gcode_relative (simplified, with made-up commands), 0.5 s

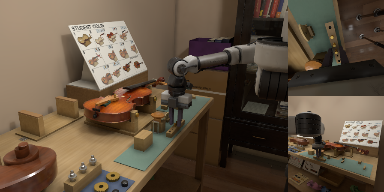R 555 -172 26, 0 0 -100, -99 14 0, 22. Base. Camera 336 758 464, 33 -88 -33, -94 -35 0

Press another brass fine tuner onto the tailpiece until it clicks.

G91 G1 X0.0 Y-0.1 Z-0.2 A0.0 B0.0 C0.0 S0.0
